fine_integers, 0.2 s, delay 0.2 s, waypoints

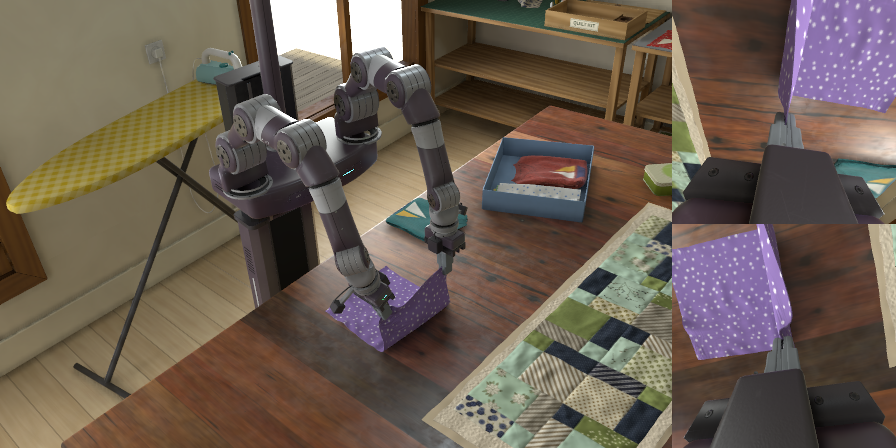R 475 -103 122, -1 37 -93, 100 5 1, 2. L 461 124 123, 1 3 -100, -100 -4 -1, 2. Base. Camera 1403 -884 1214, -67 48 -56, 63 77 -9
47510,-10308,12226,-19635,-20587,-3907,184,46135,12366,12260,-22488,21535,250,187,0,0,0

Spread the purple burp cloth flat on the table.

47563,-10332,12025,-19619,-20598,-3902,0,46121,12359,12004,-22508,21523,266,85,-10,2,0
